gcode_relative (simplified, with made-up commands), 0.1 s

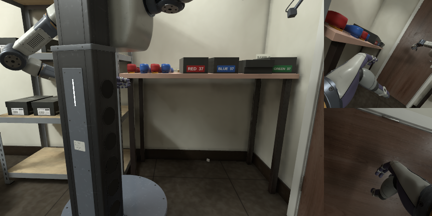R 205 -817 1062, -36 -85 -38, 89 -43 13, 44, tips 15 17 124, 24 76 125, 6 76 125, -10 40 66, -21 39 60. L 237 123 764, -29 -93 -24, -87 36 -34, 96, tips 15 12 123, 21 -106 124, 4 -106 125, -13 -107 122, -28 -104 102. Base. Camera -588 -461 854, 90 37 -21, 38 -93 0

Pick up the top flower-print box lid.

T1 G91 G1 X21.4 Y0.8 Z8.3 A-5.8 B5.6 C3.7 S43.6
